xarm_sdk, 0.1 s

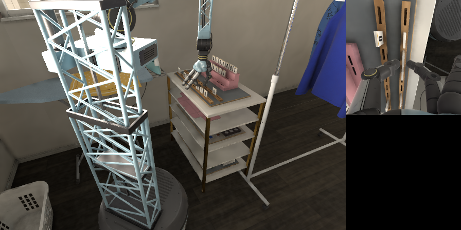R 611 -190 90, 0 0 -100, -73 68 0, 16, tips 0 -21 176, 30 125 157, 0 18 178, -30 125 157. Base. Camera -605 -570 709, 73 37 -57, 43 -90 -4
arm.set_servo_cartesian([610.9, -190.0, 90.1, 180.0, 0.4, -133.1])
arm.set_gripper_position(88)
arm.move_thumb(0.0, -20.7, 176.0)
arm.move_index(30.3, 124.9, 156.8)
arm.move_middle(0.0, 18.3, 178.3)
arm.move_ring(-30.3, 124.6, 156.7)
base.move(0.0, 0.0, 0.0)

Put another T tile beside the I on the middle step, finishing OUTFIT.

arm.set_servo_cartesian([609.8, -190.7, 76.0, 179.9, 0.3, -133.1])
arm.set_gripper_position(43)
arm.move_thumb(0.0, -15.7, 176.0)
arm.move_index(30.3, 124.9, 156.7)
arm.move_middle(0.0, 12.3, 178.3)
arm.move_ring(-30.3, 124.7, 156.6)
